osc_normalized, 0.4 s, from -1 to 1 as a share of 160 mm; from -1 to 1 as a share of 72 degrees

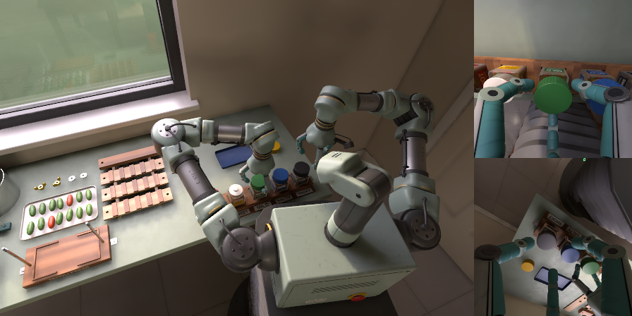R 371 -78 208, 1 0 -100, -31 95 0, 66, tips 0 -41 144, 35 21 144, -36 21 144. L 363 107 101, 0 0 -100, 73 -68 0, 66, tips 0 41 144, 35 -21 144, -36 -21 144. Base. Camera -214 261 929, 64 -8 -76, -11 -99 1

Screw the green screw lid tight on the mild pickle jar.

[0.000, 0.000, 0.000, 0.000, 0.000, 0.000, 0.06, 0.000, 0.000, 0.000, 0.000, 0.000, 0.000, 0.000, 0.000, 0.000, 0.000, -0.003, -0.002, 0.000, 0.000, 0.672, 0.19, 0.000, -0.024, -0.039, -0.024, 0.017, -0.035, 0.023, 0.014, -0.034, 0.000, 0.000, 0.000]
